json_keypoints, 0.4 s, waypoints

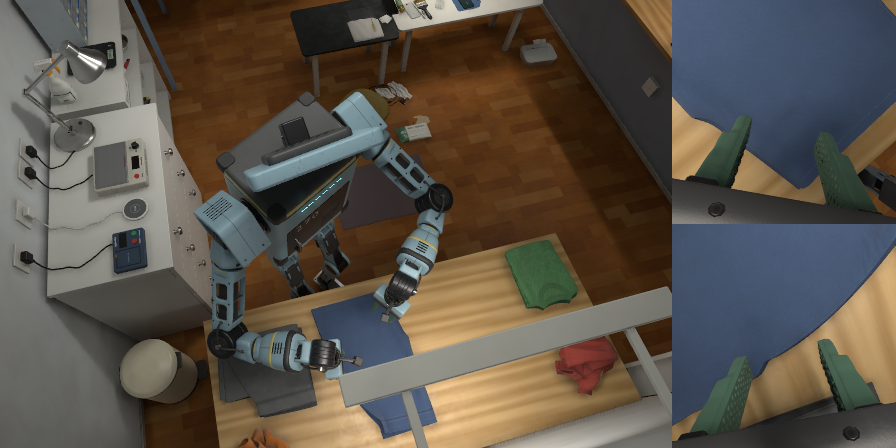R 435 -248 924, 17 20 -96, 76 -65 0, 56. L 416 -34 918, -3 -26 -97, -99 -9 5, 54. Base. Camera 589 -416 2414, -31 30 -90, 70 71 -1
{"right": {"points": [414.5, -271.8, 1040.2, 406.1, -222.9, 924.5, 463.8, -272.8, 924.3]}, "left": {"points": [419.6, -3.8, 1033.7, 379.8, -37.8, 919.6, 453.0, -31.1, 915.8]}, "base": [0.0, 0.0, 0.000]}

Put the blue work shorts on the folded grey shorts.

{"right": {"points": [398.6, -263.8, 1040.4, 382.4, -217.2, 924.6, 447.9, -256.4, 924.8]}, "left": {"points": [454.0, 32.4, 1034.5, 416.5, 2.6, 918.4, 490.2, 1.6, 918.3]}, "base": [0.1, 0.1, 0.000]}
